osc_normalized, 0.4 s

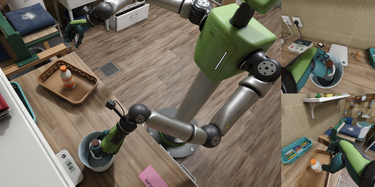R 710 -341 264, 53 33 -78, 52 -86 0, 49, tips 15 15 125, 21 78 126, 4 79 126, -12 79 122, -27 81 110. L 774 153 185, 46 -42 -79, -67 -74 0, 22, tips 15 -27 124, 21 -64 126, 3 -64 126, -12 -58 122, -28 -59 109. Camera 785 410 913, -32 -45 -83, -89 45 10

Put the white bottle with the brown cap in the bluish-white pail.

[0.000, 0.000, 0.000, 0.000, 0.000, 0.000, -0.02, 0.000, 0.000, 0.000, 0.000, 0.000, 0.000, 0.000, 0.000, 0.000, 0.000, 0.000, 0.000, 0.000, 0.000, 0.000, 0.001, 0.003, -0.163, 0.000, 0.000, 0.000, 0.85, 0.000, 0.000, 0.000, 0.000, 0.000, 0.000, 0.000, 0.000, 0.000, 0.000, 0.000, 0.000, 0.000, 0.000, 0.000]
